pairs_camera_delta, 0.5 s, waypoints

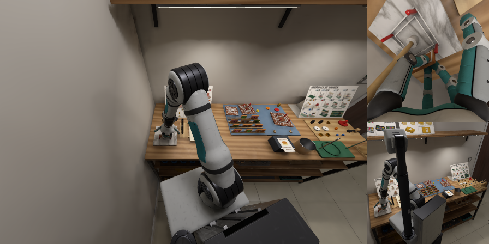R -126 103 952, -15 57 81, 0 82 -58, 3, tips 0 -10 146, 89 -29 145, 6 8 146, -5 7 147, -93 -31 144. Base. Camera 1761, 0 -62 -78

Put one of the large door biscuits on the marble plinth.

position x=+0 y=+8 z=+10 rotation rx=-0.1 ry=+0.7 rz=-0.5 grip=-3 thumb thumb_x=+0 thumb_y=+18 thumb_z=-13 index index_x=+1 index_y=+0 index_z=+0 middle middle_x=-9 middle_y=-11 middle_z=-8 ring ring_x=+12 ring_y=-16 ring_z=-14 little little_x=+0 little_y=+0 little_z=+0 | base forward=+0 left=+0 turn_left=+0.0
